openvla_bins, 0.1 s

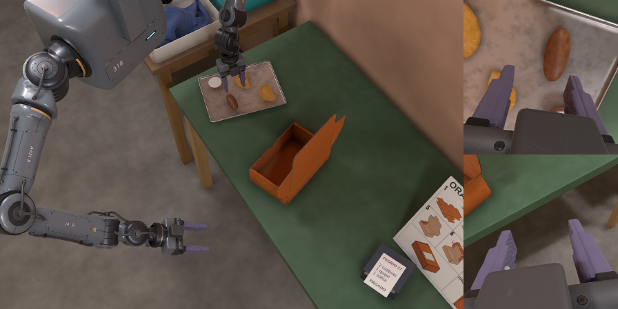R -85 246 1541, 89 14 43, 13 84 -53, 60. L 9 -260 1971, 13 66 74, -93 33 -13, 57. Base. Camera 1618, -7 -53 -85

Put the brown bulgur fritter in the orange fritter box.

128 128 128 128 128 128 163 128 128 128 128 128 128 154 124 122 128
